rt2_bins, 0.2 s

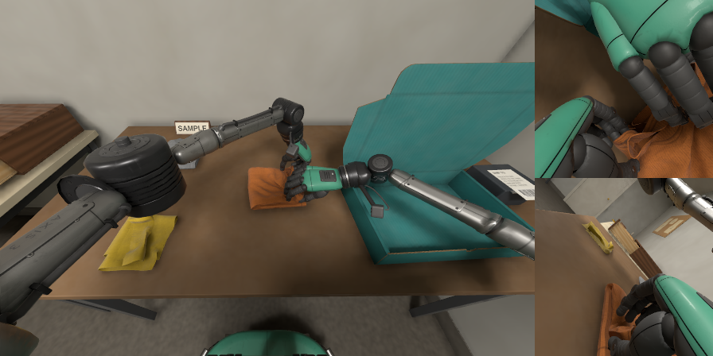R 486 -84 37, 17 47 -87, -8 88 46, 27, tips 15 26 124, 21 68 125, 4 68 125, -13 68 122, -27 70 109. L 612 -75 36, 18 37 -91, -8 93 37, 27, tips 15 -26 124, 21 -68 125, 4 -67 125, -13 -68 122, -27 -70 109. Base. Head 0 35. Camera 164 0 451, 70 0 -71, 0 -100 0

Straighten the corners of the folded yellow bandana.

0 127 127 128 125 128 128 185 128 128 128 128 128 128 128 128 128 128 128 128 128 128 128 128 128 128 127 128 127 185 128 128 128 128 128 128 128 128 128 128 128 128 128 128 128 128 128 128 128 128
